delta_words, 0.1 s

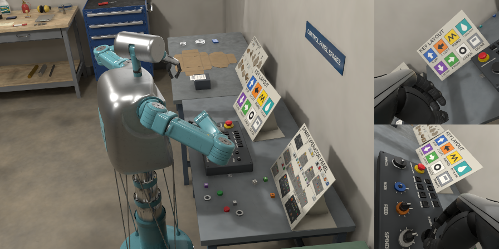R 79 1147 1652, -1 100 0, 71 1 71, 9, tips 15 30 124, 15 64 125, 7 45 63. L -133 985 2126, 0 100 1, -95 0 -32, 8, tips 15 -35 125, 24 -58 125, 6 -59 126. Base. Camera 1304, -3 53 85, 100 6 0

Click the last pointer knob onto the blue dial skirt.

R left 4 up 2 away 49 cw 10 tipright 1 close 9t502521493i503482494m500500500 L right 0 tipaway 0 open 1t500501500i500499501m500500500
